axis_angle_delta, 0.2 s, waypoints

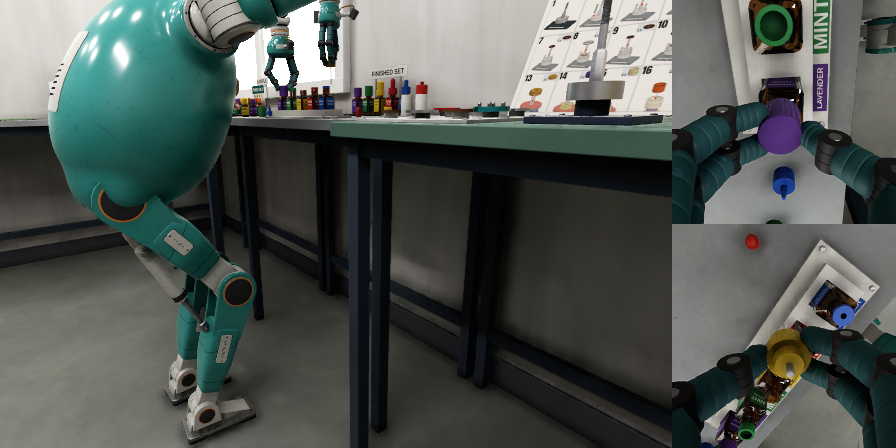R 443 -87 1019, 0 0 -100, -79 -61 0, 17, tips 0 -17 144, 12 18 146, -12 17 146. L 398 124 960, 1 0 -100, -99 11 -1, 17, tips 0 17 144, 12 -18 146, -12 -17 146. Base. Camera -270 -1100 883, 56 78 -28, 81 -58 -2

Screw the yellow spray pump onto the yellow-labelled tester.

right position: 0.0 0.0 0.0; gripper: 0.2; thumb: 0.0 3.1 -1.7; index: 0.0 -3.0 -1.5; middle: 0.0 -2.7 -1.3
left position: 0.0 0.1 -0.1; rotation: 0.00 0.01 -1.00 24.7; gripper: 0.3; thumb: 0.0 -3.1 -1.8; index: 0.0 2.7 -1.3; middle: 0.0 2.5 -1.2
base: 0.0 0.0 0.0
